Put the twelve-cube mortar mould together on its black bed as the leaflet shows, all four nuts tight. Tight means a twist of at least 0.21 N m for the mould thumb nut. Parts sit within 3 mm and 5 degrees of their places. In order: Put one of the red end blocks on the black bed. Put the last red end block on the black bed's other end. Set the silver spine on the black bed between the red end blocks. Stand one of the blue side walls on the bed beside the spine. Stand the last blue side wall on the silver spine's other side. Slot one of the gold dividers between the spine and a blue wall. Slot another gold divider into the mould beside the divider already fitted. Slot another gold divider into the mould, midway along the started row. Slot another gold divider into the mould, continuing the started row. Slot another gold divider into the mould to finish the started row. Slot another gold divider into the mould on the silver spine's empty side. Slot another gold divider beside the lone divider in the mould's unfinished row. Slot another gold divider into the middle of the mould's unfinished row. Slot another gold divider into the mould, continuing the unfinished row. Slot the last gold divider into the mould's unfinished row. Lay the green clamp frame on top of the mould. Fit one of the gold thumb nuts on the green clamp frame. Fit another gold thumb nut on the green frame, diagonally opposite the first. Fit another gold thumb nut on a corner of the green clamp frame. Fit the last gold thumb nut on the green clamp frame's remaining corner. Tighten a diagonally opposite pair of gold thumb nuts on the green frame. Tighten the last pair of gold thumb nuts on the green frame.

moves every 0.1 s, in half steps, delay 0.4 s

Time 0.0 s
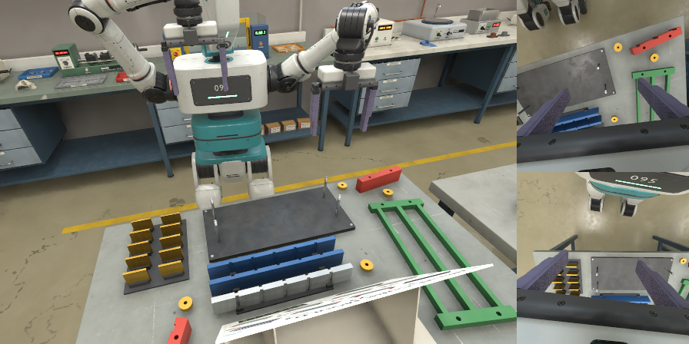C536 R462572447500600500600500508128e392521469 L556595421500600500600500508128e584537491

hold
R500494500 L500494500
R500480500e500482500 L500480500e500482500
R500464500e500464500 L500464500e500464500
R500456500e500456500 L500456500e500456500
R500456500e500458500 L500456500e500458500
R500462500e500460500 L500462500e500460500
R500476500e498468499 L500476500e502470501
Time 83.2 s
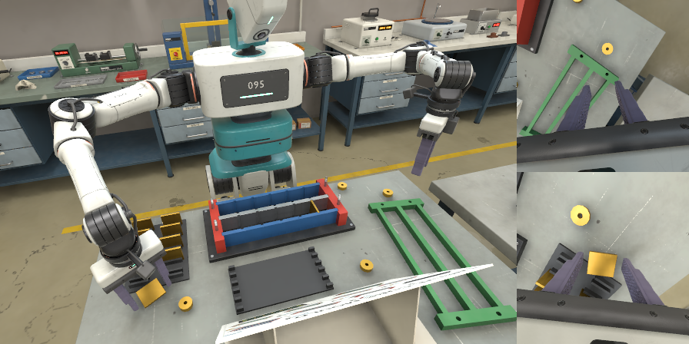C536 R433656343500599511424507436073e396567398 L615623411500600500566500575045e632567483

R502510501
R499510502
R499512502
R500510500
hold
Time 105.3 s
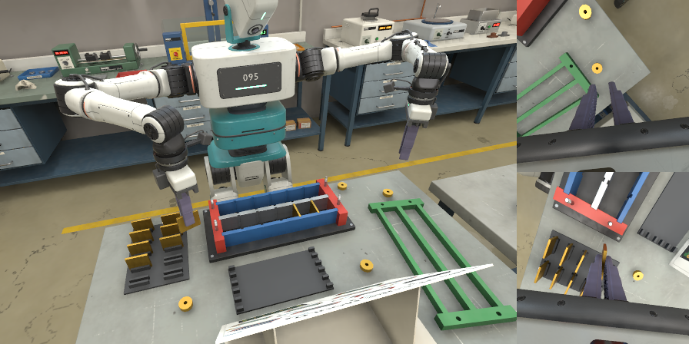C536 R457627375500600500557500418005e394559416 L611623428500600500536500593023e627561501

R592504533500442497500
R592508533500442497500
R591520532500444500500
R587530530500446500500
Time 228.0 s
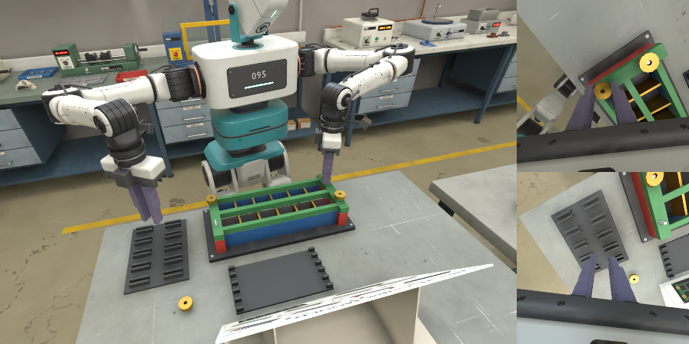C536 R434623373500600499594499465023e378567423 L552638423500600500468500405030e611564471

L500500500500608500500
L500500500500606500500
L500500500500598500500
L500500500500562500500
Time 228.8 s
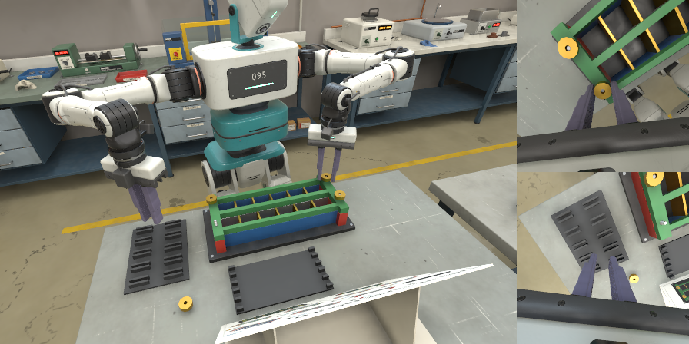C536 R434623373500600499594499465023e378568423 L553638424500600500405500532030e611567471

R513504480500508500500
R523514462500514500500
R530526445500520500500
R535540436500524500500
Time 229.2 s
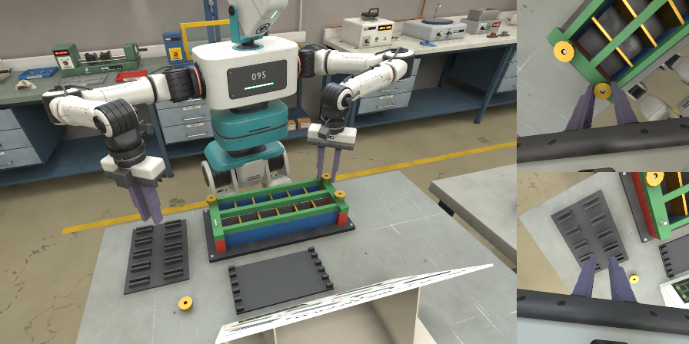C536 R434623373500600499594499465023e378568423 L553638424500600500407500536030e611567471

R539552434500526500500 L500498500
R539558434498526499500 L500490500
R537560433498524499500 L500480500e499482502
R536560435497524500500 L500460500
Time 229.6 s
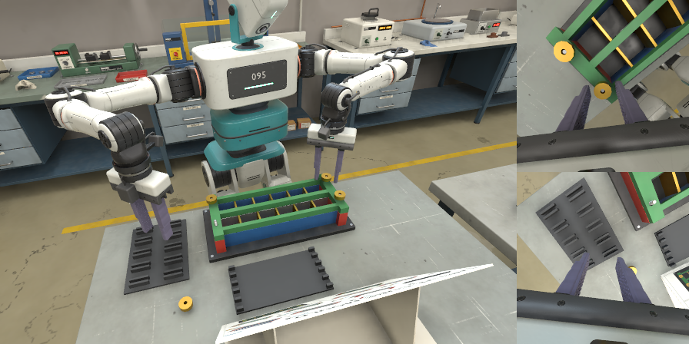C536 R440628363500600500589500453050e384567417 L553639424500600500407500536050e611567471

R536558437497524500500 L506444502500496500500
R530552445498520499500 L524440508500488500500
R523544459498516499500 L544446518500480500500
R514530478497510500500e527506487 L567462527500468500500
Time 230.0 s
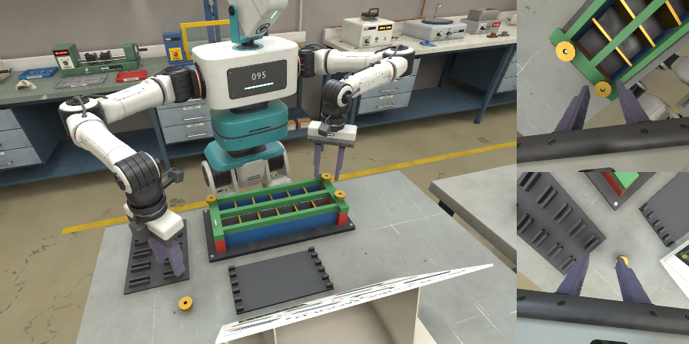C536 R448641348500600501578500437050e397569406 L553635424500600500407500536050e611565471

R506516489 L585480533503458500500
L593492536503456500500
R500502500 L593498536500454500500e534504582
L593500536500454500500
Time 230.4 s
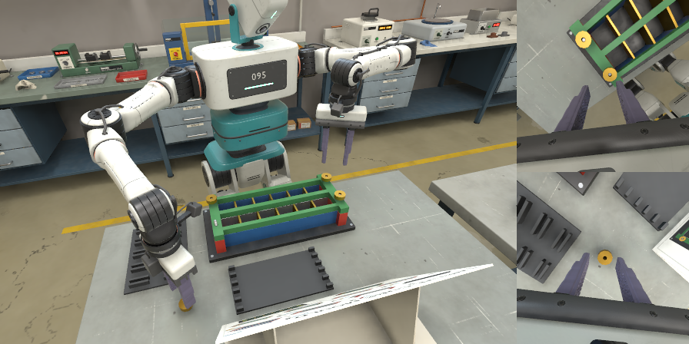C536 R454652338500600501568501427050e411574399 L560623426500600499403500525050e614560476

L594500537501454498500
L594500537501454498500
L593500536501456498500
L593500536501456498500
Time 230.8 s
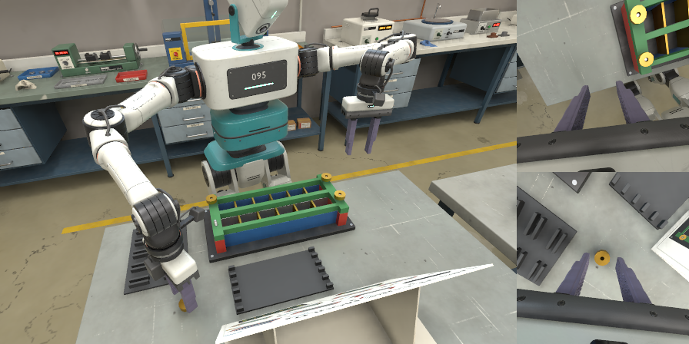C536 R454653337500600500568500426050e412574399 L580621434499600499401499490050e622561494

L593502536501454498500
L589508534501456498500e501506553
L582512531501462498500
L561510522501472498500
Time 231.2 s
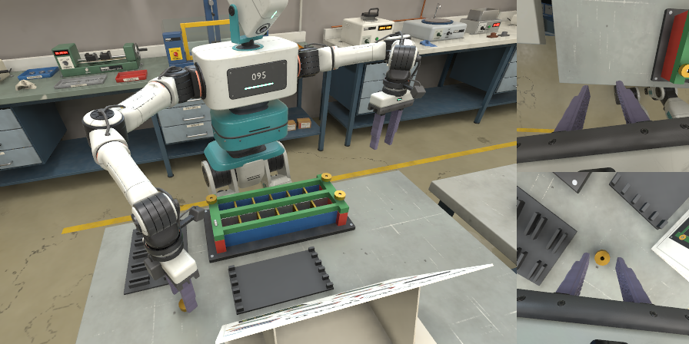C536 R454653337500600499568500426050e412574399 L601621443500600500410499456050e627564511

L536508515501482498500
L515504506498490499500
L504500501
L500500500
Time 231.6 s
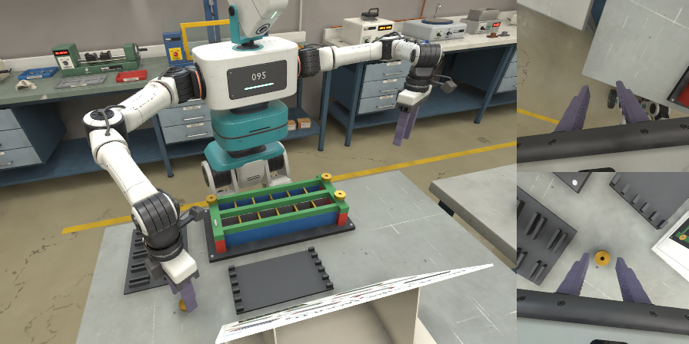C536 R454653337500600500568500426050e412574399 L620623450500600500428500430050e627567523

hold
L500500500
hold
R500504500
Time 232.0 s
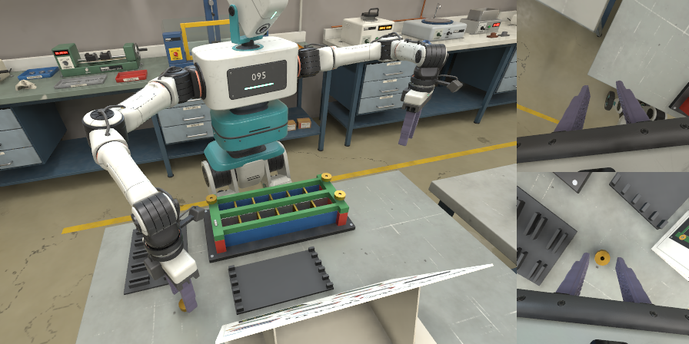C536 R454653337500600499568500426050e412574399 L623624451500600499433499426050e627568526

R500510500
R498518499
R498528499
R500528500
R500520500
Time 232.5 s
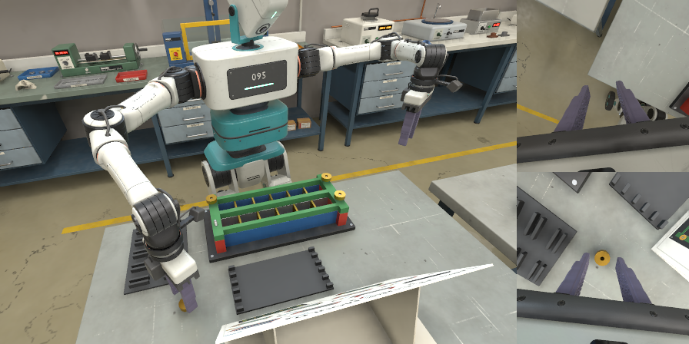C536 R454653337500600499568500426050e412575399 L623624451500600500433500426050e627568526

R499512502
hold
hold
hold
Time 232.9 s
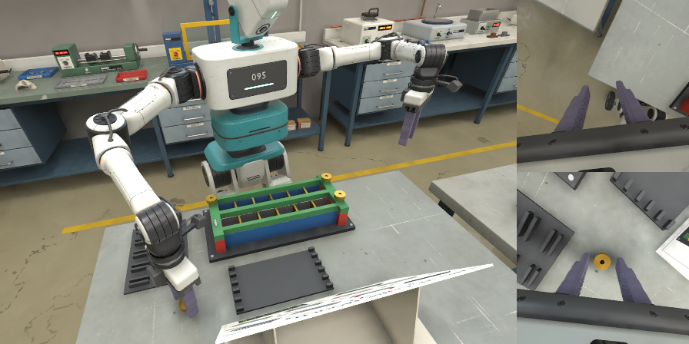C536 R454659337500600500568500426050e413577399 L623624451500600500433500426050e627568526

R500500500500500500460
R500500500500500500460
R500500500500500500460
hold
hold
R500500500500500500469
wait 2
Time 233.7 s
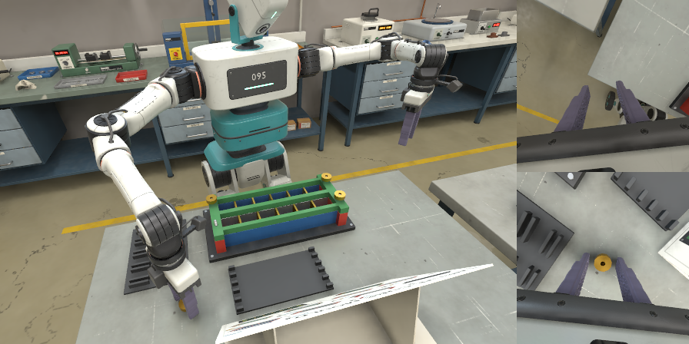C536 R454660337500600500568500426050e413578399 L623624451500600500433500426050e627568526

R500494500
R500486500
R504468508500496500500
R509448524500490500500
R515434544501482498500
R521428563501474498500
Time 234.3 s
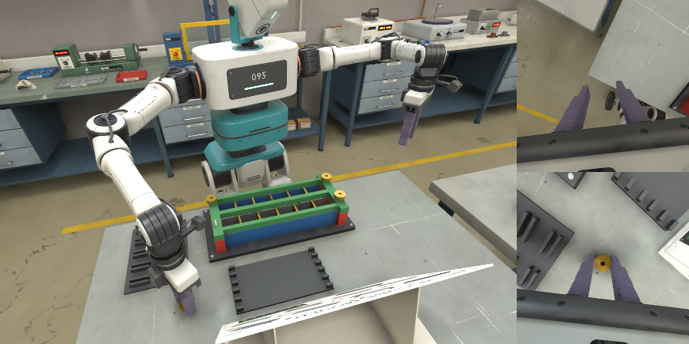C536 R454659337500600500568500426030e413577399 L623624451500600500433500426050e627568526

R524430572502470501500
R526432576502468501500
R529440579503468500500e476472515
R531452583503466500500
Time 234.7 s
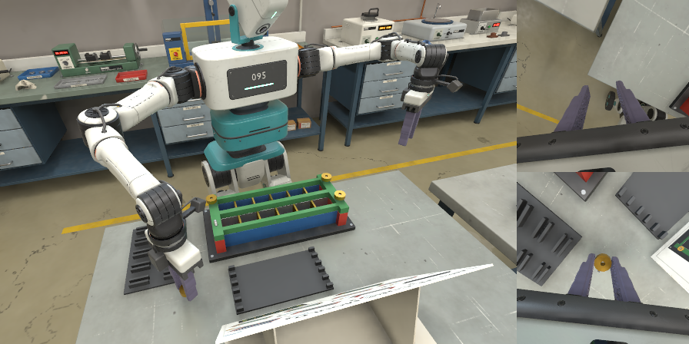C536 R456649343500600499573499432030e408573400 L623624451500600500433500426050e627568526

R530470584502464501500
R530488584502464501500
R527500575503468500500
R522508558503476500500
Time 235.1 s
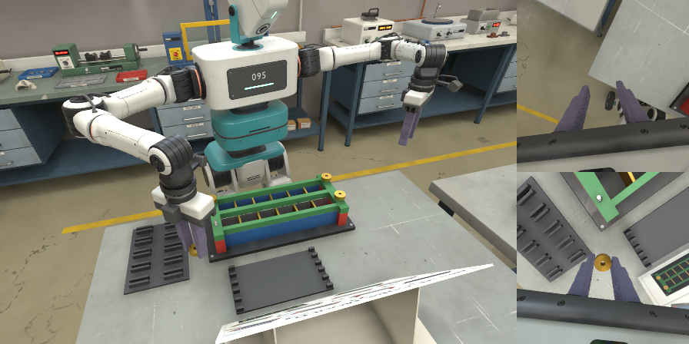C536 R462634359500600498587499451030e401567404 L623623451500600500433500426050e627568526

R514512538503484500500
R507510518
R502506504
hold
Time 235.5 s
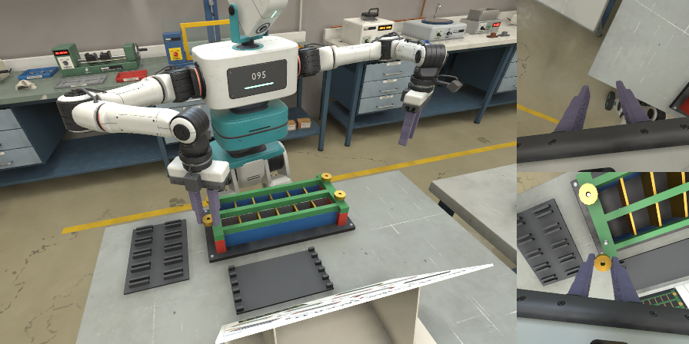C536 R468630377500600498597500476030e398565406 L623624451500600500433500426050e627567526

R500500500
hold
hold
hold
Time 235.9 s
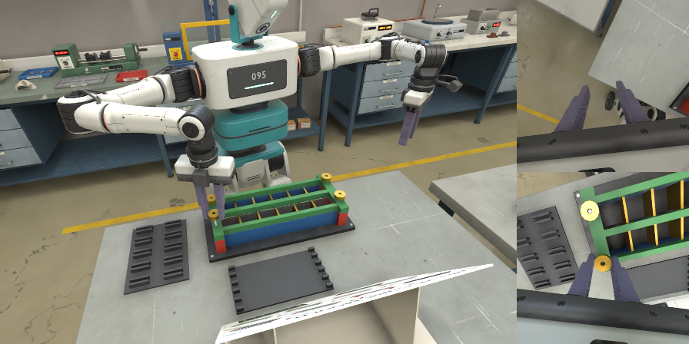C536 R470632382500600499598500483030e398566406 L623624451500600500433500426050e627567526

R500502500
R500506500
R500510500
R500512500
R500512500
R500510500
R500510500
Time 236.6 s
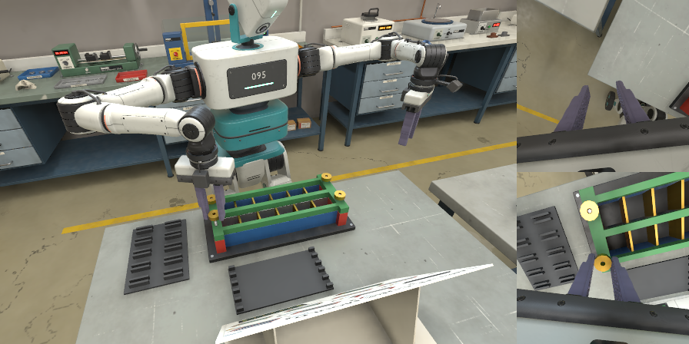C536 R470633382500600499598500483030e398566406 L623624451500600500433500426050e627567526

R500510500
R500510500
R500510500
R500510500
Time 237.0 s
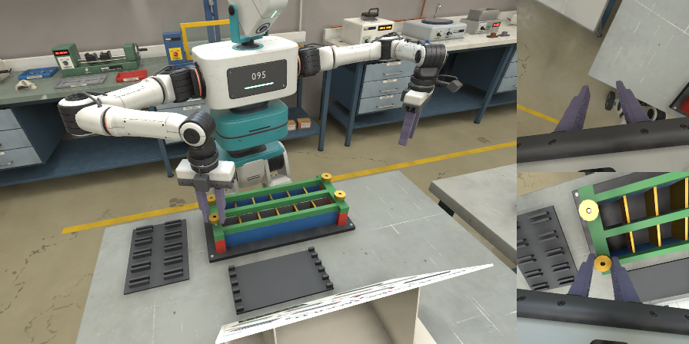C536 R470636382500600500598500483030e398567406 L623624451500600500433500426050e627567526

hold
R500500500
hold
hold
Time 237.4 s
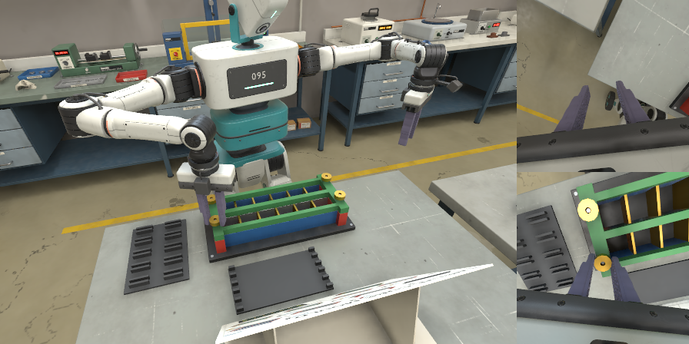C536 R470638382500600499598500483030e398568406 L623624451500600500433500426050e627567526

hold
hold
hold
R500500500500546500500
R500502500500592500500
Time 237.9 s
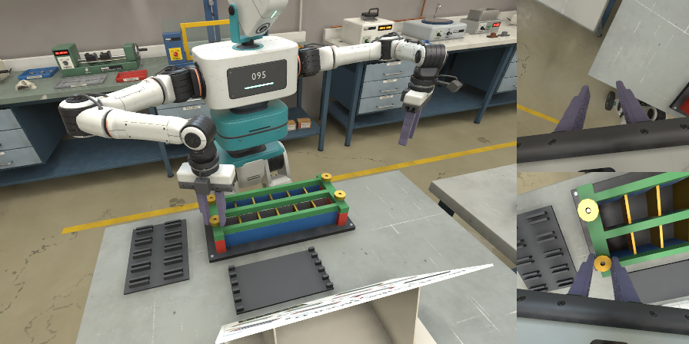C536 R470638382500600500598500483030e398568406 L623624451500600500433500426050e627567526

R500502500500604500500
R500502500500606500500e500496500
R500502500500606500500
R500502500500606500500
R500502500500608500500
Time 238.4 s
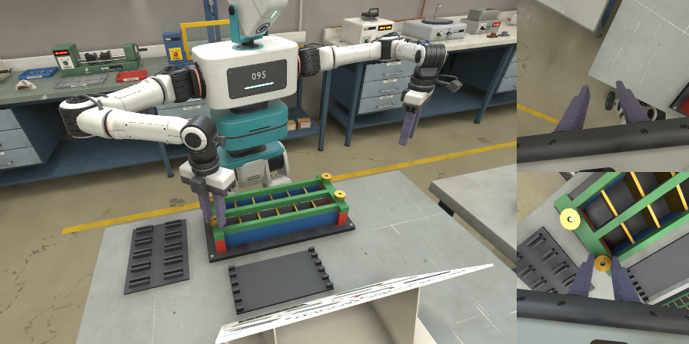C536 R470638382500600499581500442030e398568406 L623624451500600500433500426050e627567526

R500502500500608500500e500496500
R500502500498606499500
R500502500498606499500
R501502498500608500500
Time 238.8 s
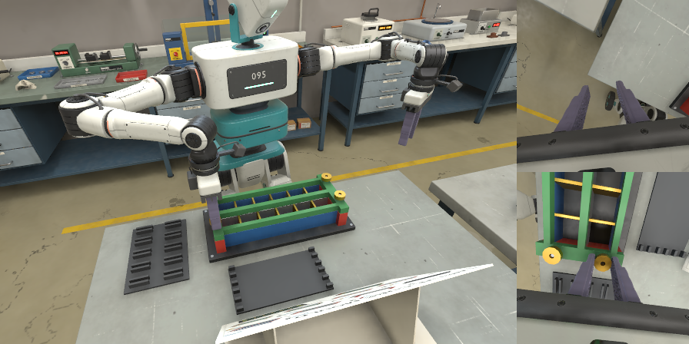C536 R470638382500600500513500401030e398568406 L623624451500600500433500426050e627567526

R501502498500608500500e500496500
R501502498498606499500
R500502500498606499500
R501502498498606499500e499492502
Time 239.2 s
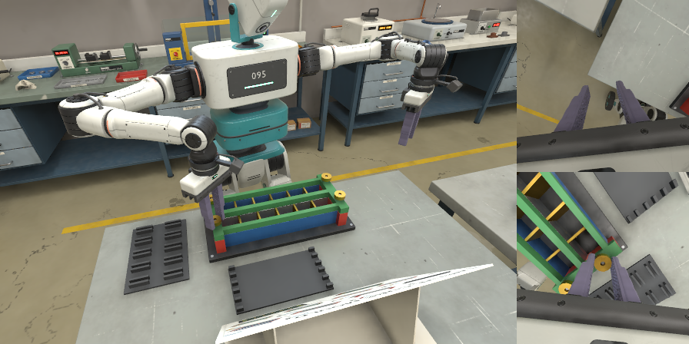C536 R470638382500600500436500423030e398568406 L623624451500600500433500426050e627567526

R501502498500600500500
R501502498500562500500
hold
hold
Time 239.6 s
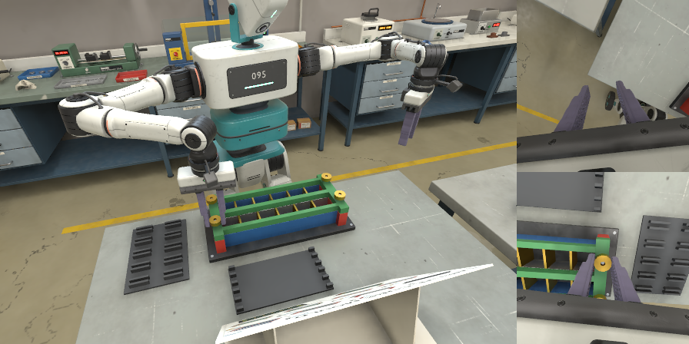C536 R470638382500600500400500495030e398567406 L623624451500600500433500426050e627567526

R501502498500500500500
hold
R500500500
hold
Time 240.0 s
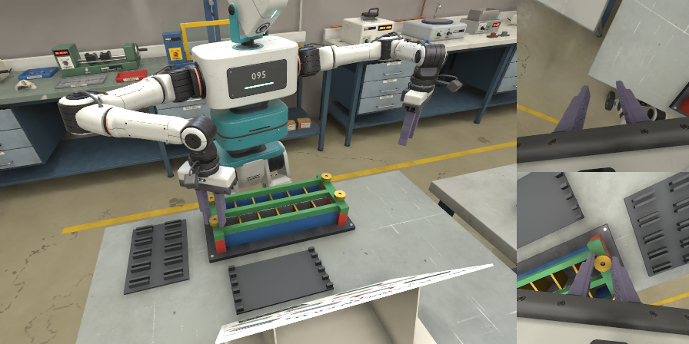C536 R470638382500600500406500533030e399566406 L623623451500600500433500426050e627567526

hold
hold
R500500500500500500520
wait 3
R500500500500496500500 L500500500500498500500
R501500498500466500500 L491496496500474500500
R501502498500426500500 L477494491500442500500
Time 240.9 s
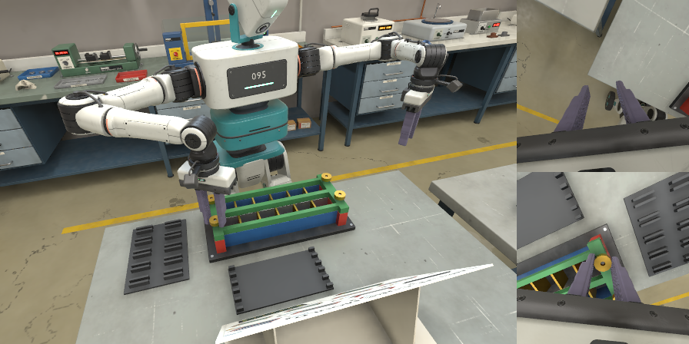C536 R470638382500600500406500533041e398566406 L623624451500600500433500426050e627567526

R501502498500406500500 L457490483500418500500
R500500500500402500500 L436490475500406500500
R499500502500402500500e499498502 L421492469500402500500e501484458
R500500500500402500500 L415496467500402500500e496476448
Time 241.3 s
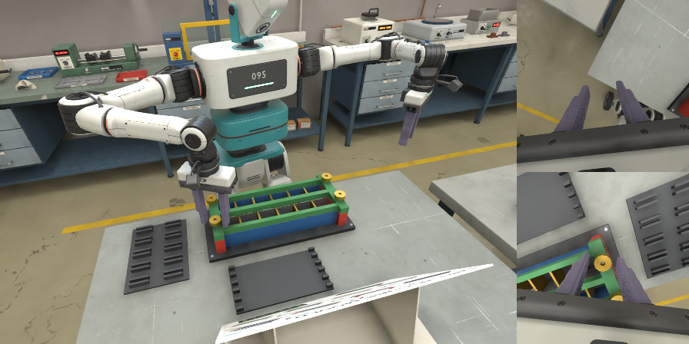C536 R470638382500600500402500522050e399566406 L623623451500600499440500420050e627567525

R500500500500402500500 L411498466500404503500
R500500500500402500500 L410498463499404502500
R500500500500402500500 L410500463499404502500
R500500500500400500500e500496500 L409500465499404502500e481474429
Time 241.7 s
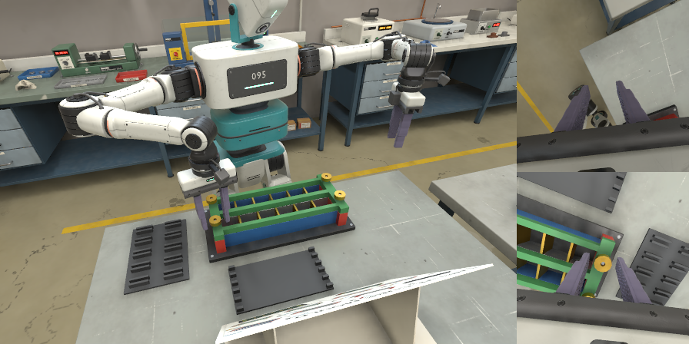C536 R470638382500600500413500450050e399567406 L609621446501600499503499400050e627565518

R499500502500400500500 L409500465500404503500e475470427
R500500500500402500500 L409502465499404502500e470474426
R500500500502402501500 L412506465499402502500e465478427
R500500500502402501500 L413512466499402502500e459480427
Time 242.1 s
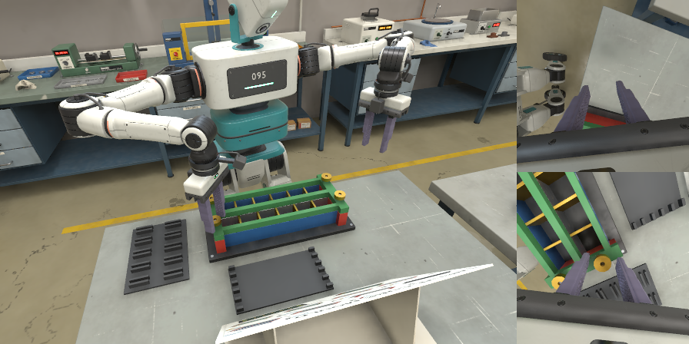C536 R470638382500600499471499404050e398568406 L589621438501600499570499428050e625560504

R500500500500402500500 L423524470499402502500e462486437
R500500500500402500500 L435534474499400502500e465492447
R500500500500402500500 L454542481499400502500
R500500500500402500500 L470546487499398502500
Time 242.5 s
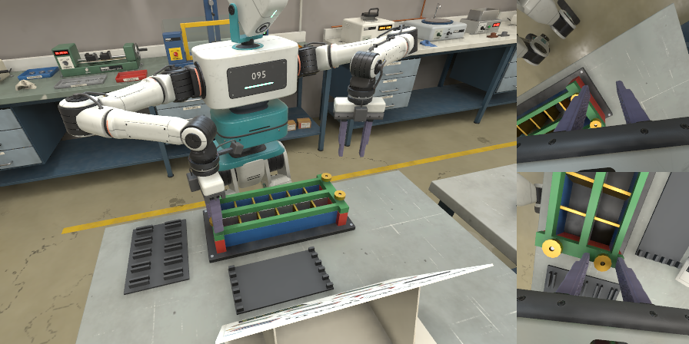C536 R470638382500600500546500411050e398568406 L569622430501600499600499495050e618554487

R500500500500402500500 L485542494498398503500
R500500500502402501500e501498498 L495536496499400502500e496502495
R500500500500402503500 L500528500499406502500e497496498
R500500500500404500500 L500518500499414502500
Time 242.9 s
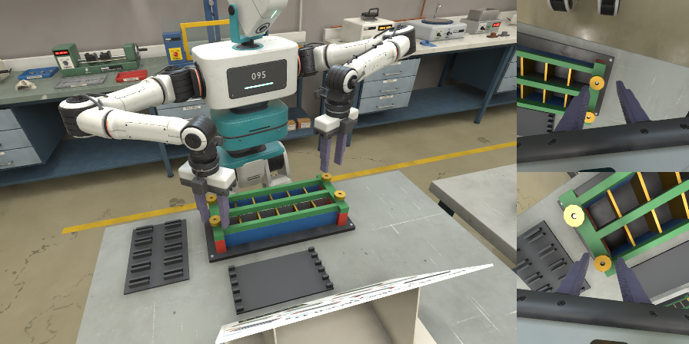C536 R470638382500600499594500467050e398568406 L555629424501600500576499565050e610552474

R499500502500436500500 L500510500500444500500
R498500499500476500500
hold
hold
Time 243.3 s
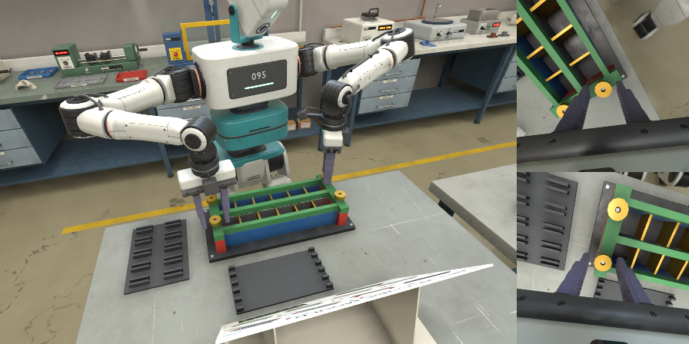C536 R470638382500600500591500541050e399568405 L553637423500600500510500600050e608553471

R502500501500500500460 L500498500500500500460
R502500501500500500460 L500500500500500500460
R500500500500500500460 L500500500500500500460
hold
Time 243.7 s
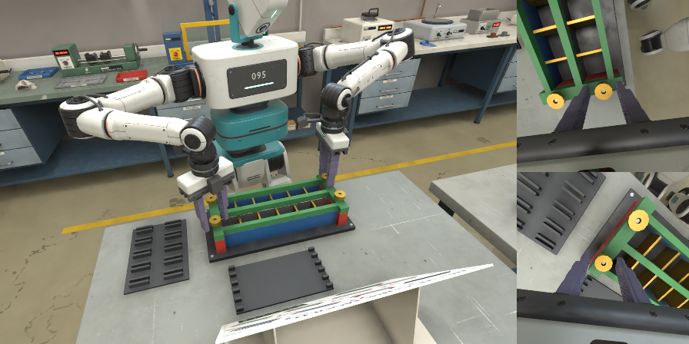C536 R469638382500600500576500565050e398569406 L553638423500600500485500599050e608553471

R500500500500500500464
L500500500497500500468
R498500499500504500500 L501500498497504500500
R500500500500536500500 L501500498500536500500
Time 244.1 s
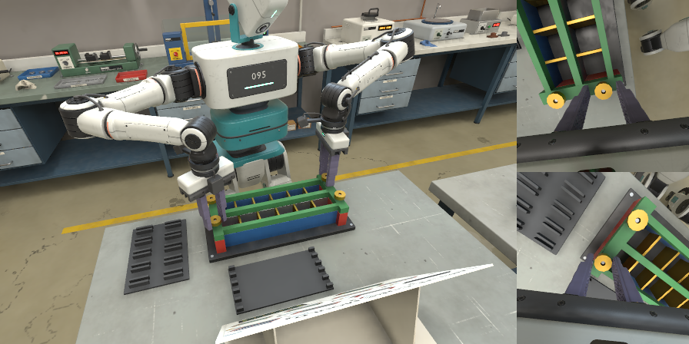C536 R470638382500600500575500566030e398569406 L553638423500600500485500599042e608553471

R500500500500576500500 L500500500500576500500
R500500500500594500500 L500500500498598499500e503504502
R500500500500600500500e503494500 L500500500500602500500
R500500500500600500500 L500500500500602500500
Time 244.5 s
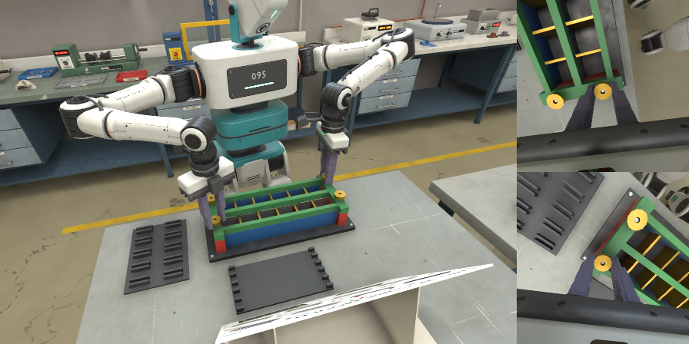C536 R470638382500600500579500562030e398569406 L553638423500600500490500600030e608553471

R502500501500600500500 L500500500500602500500
R502500501500600500500 L500500500500602500500
R502500501500600500500 L500500500500604500500e501508498
R502500501500600500500 L500500500500604500500
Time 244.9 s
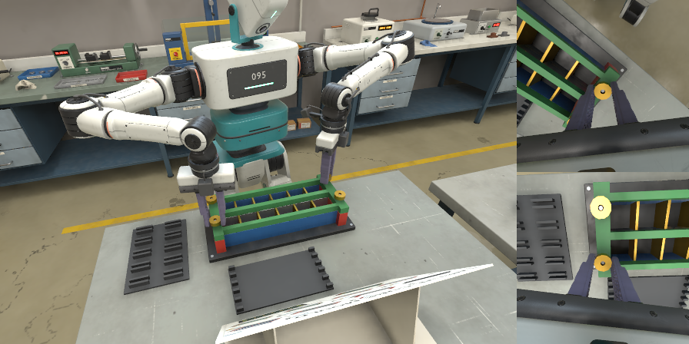C536 R470638382500600500600500494030e398568406 L553638423500600500559500581030e609555471

R503500500500600500500e501492498 L500500500500602500500e502502501
R503500500500602500500 L500500500500602500500
R503500500500602500500 L500500500500602500500
R501500498500600500500 L500500500500602500500
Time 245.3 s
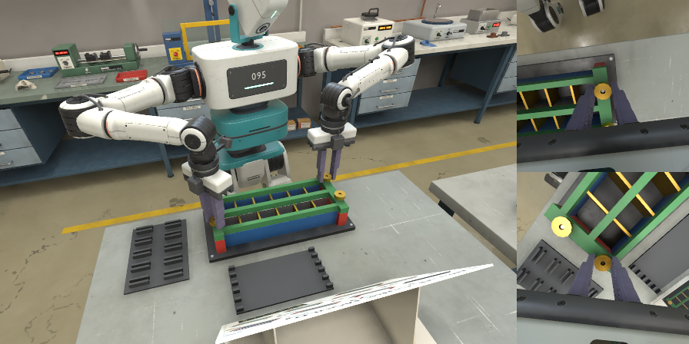C536 R470638382500600500567500426030e398568406 L553638423500600500599500514030e610558471

R501500498500600500500 L500500500500602500500e500502500
R501500498500600500500 L500500500500602500500
R501500498500600500500e503490500 L500500500500604500500
R501500498500600500500 L500500500500604500500
